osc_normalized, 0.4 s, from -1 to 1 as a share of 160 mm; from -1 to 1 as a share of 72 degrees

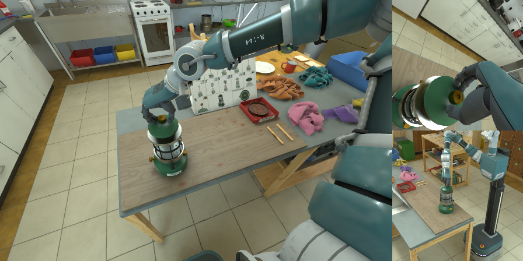R 501 -50 276, 15 -5 -99, 36 93 0, 34, tips 16 23 125, 24 74 125, 6 69 125, -10 41 63, -22 40 56. Base. Head -20 48. Camera 127 -31 621, 63 -23 -74, -34 -94 0

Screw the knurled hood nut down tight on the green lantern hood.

[-0.039, -0.078, 0.297, 0.001, 0.003, 0.146, -0.49, -0.008, -0.087, -0.003, -0.001, 0.063, 0.001, 0.000, 0.091, 0.000, 0.000, -0.001, 0.006, 0.001, -0.003, 0.007, 0.000, 0.000, 0.000, 0.000, 0.000]
